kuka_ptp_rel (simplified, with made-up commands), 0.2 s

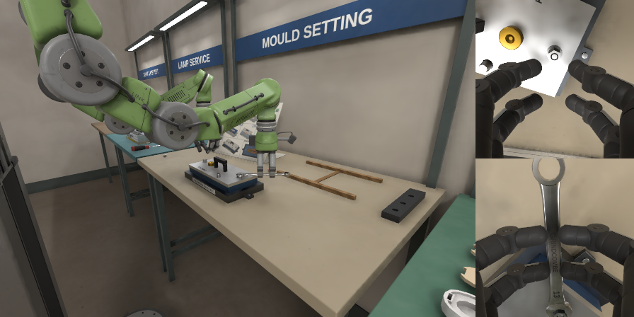R joints -4 4 39 63 132 133 -91, 540 -161 59, 1 2 -100, -68 -73 -2, 7, tips 18 -13 130, 18 11 130, -18 12 131, -18 -12 131. L joints -10 -3 41 79 107 163 47, 486 126 108, -1 0 -100, -35 94 1, 23, tips 19 19 146, 18 -20 147, -18 -19 146, -18 19 147. Torso joints 763. Base. Camera 62 -655 325, 57 77 -29, 80 -60 -3

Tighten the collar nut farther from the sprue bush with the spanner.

R: PTP_REL {A1 0.87, A2 -2.00, A3 0.43, A4 2.42, A5 -0.87, A6 1.13, A7 5.05}
R: GRIP(0.0)
L: PTP_REL {A1 -0.01, A2 -0.08, A3 0.07, A4 0.03, A5 -0.03, A6 0.03, A7 -0.02}
L: GRIP(22.7)
